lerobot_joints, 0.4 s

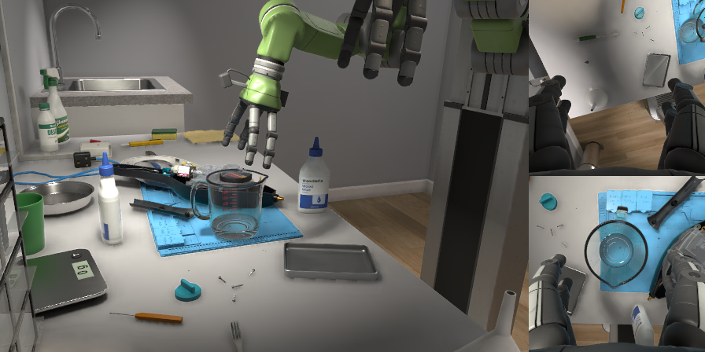R joints -29 18 73 8 140 102 -93, 611 61 181, 28 0 -96, 1 -100 0, 126, tips 18 -74 147, 18 74 147, -18 74 147, -18 -74 147. L joints 28 33 77 13 76 -157 114, 579 420 371, 17 -6 -98, -34 -94 0, 126, tips 18 74 147, 18 -74 147, -18 -74 147, -18 74 147. Torso joints 721. Camera 893 879 403, -35 -89 -30, -93 36 2
{"right_j1.pos": -29.4, "right_j2.pos": 17.5, "right_j3.pos": 73.4, "right_j4.pos": 8.2, "right_j5.pos": 140.3, "right_j6.pos": 102.2, "right_j7.pos": -93.2, "right_grip.pos": 100, "right_thumb_x.pos": 18.4, "right_thumb_y.pos": -73.9, "right_thumb_z.pos": 146.7, "right_index_x.pos": 18.4, "right_index_y.pos": 73.7, "right_index_z.pos": 146.7, "right_middle_x.pos": -18.4, "right_middle_y.pos": 73.7, "right_middle_z.pos": 146.7, "right_ring_x.pos": -18.4, "right_ring_y.pos": -73.7, "right_ring_z.pos": 146.7, "left_j1.pos": 27.5, "left_j2.pos": 32.8, "left_j3.pos": 77.5, "left_j4.pos": 13.0, "left_j5.pos": 76.0, "left_j6.pos": -156.7, "left_j7.pos": 114.3, "left_grip.pos": 100, "left_thumb_x.pos": 18.4, "left_thumb_y.pos": 74.0, "left_thumb_z.pos": 146.6, "left_index_x.pos": 18.4, "left_index_y.pos": -74.1, "left_index_z.pos": 146.5, "left_middle_x.pos": -18.4, "left_middle_y.pos": -74.1, "left_middle_z.pos": 146.5, "left_ring_x.pos": -18.4, "left_ring_y.pos": 74.1, "left_ring_z.pos": 146.5, "t1.pos": 720.9}

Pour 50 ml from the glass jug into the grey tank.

{"right_j1.pos": -29.2, "right_j2.pos": 17.9, "right_j3.pos": 72.2, "right_j4.pos": 8.4, "right_j5.pos": 140.6, "right_j6.pos": 101.5, "right_j7.pos": -92.9, "right_grip.pos": 93, "right_thumb_x.pos": 18.4, "right_thumb_y.pos": -65.9, "right_thumb_z.pos": 149.7, "right_index_x.pos": 18.4, "right_index_y.pos": 62.7, "right_index_z.pos": 150.7, "right_middle_x.pos": -18.4, "right_middle_y.pos": 62.7, "right_middle_z.pos": 150.7, "right_ring_x.pos": -18.4, "right_ring_y.pos": -62.7, "right_ring_z.pos": 150.7, "left_j1.pos": 27.5, "left_j2.pos": 32.7, "left_j3.pos": 77.6, "left_j4.pos": 12.9, "left_j5.pos": 76.0, "left_j6.pos": -156.7, "left_j7.pos": 114.3, "left_grip.pos": 100, "left_thumb_x.pos": 18.4, "left_thumb_y.pos": 74.0, "left_thumb_z.pos": 146.6, "left_index_x.pos": 18.4, "left_index_y.pos": -74.1, "left_index_z.pos": 146.5, "left_middle_x.pos": -18.4, "left_middle_y.pos": -74.1, "left_middle_z.pos": 146.5, "left_ring_x.pos": -18.4, "left_ring_y.pos": 74.1, "left_ring_z.pos": 146.5, "t1.pos": 720.9}
